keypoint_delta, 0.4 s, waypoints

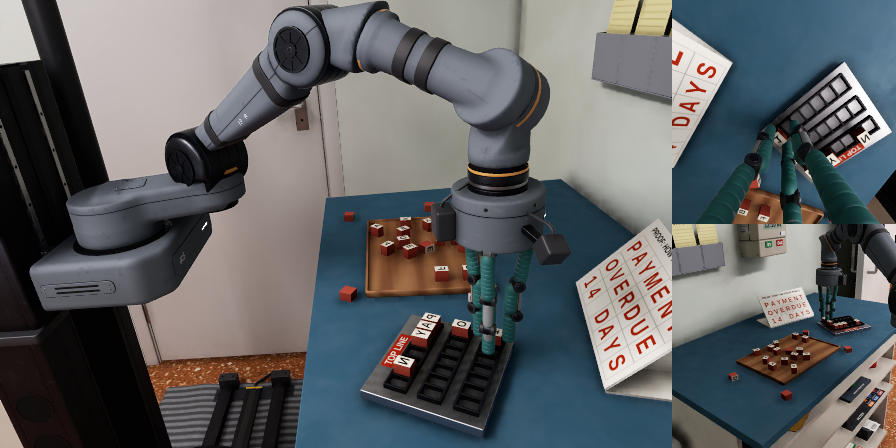R 163 383 499, 1 100 1, -47 1 -88, 26. Base. Camera 424, -4 39 92, 100 9 0

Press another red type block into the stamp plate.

R500498499486500477510500522 B500500500
